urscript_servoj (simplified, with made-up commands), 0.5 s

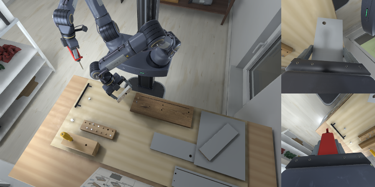R joints -29 -11 -23 114 -31 75 51, 326 -303 291, 9 -9 -99, 61 79 -1, 42. L joints -30 52 12 83 -37 89 -66, 419 19 167, -13 46 -88, -80 47 37, 100. Torso joints 559. Base. Camera 856 279 988, -48 -17 -86, -30 95 -2
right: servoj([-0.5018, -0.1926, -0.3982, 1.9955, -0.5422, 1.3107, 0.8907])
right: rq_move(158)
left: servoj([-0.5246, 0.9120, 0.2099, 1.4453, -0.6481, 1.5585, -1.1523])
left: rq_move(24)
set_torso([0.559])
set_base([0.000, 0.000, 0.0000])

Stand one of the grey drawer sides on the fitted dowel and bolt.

right: servoj([-0.5021, -0.1928, -0.3977, 1.9932, -0.5419, 1.3128, 0.8900])
right: rq_move(181)
left: servoj([-0.6501, 0.8460, 0.0996, 1.5651, -0.7052, 1.6143, -0.8211])
left: rq_move(47)
set_base([0.000, 0.000, 0.0003])
